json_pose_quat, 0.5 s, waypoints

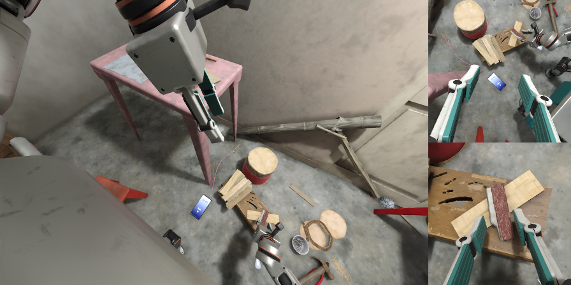R 519 -173 146, 50 0 -86, 0 -100 1, 44. L 507 138 813, 18 -30 -94, -86 -51 0, 62. Camera 342 37 1039, 45 28 -85, 53 -85 0
{"right": {"position": [0.519, -0.173, 0.146], "rotation": [0.002, 0.966, 0.003, 0.260], "gripper": 0.044}, "left": {"position": [0.507, 0.138, 0.813], "rotation": [0.087, 0.855, -0.488, 0.152], "gripper": 0.062}}

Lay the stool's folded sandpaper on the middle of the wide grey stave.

{"right": {"position": [0.517, -0.177, 0.106], "rotation": [0.000, 0.966, 0.000, 0.260], "gripper": 0.043}, "left": {"position": [0.507, 0.138, 0.814], "rotation": [0.086, 0.855, -0.488, 0.153]}}
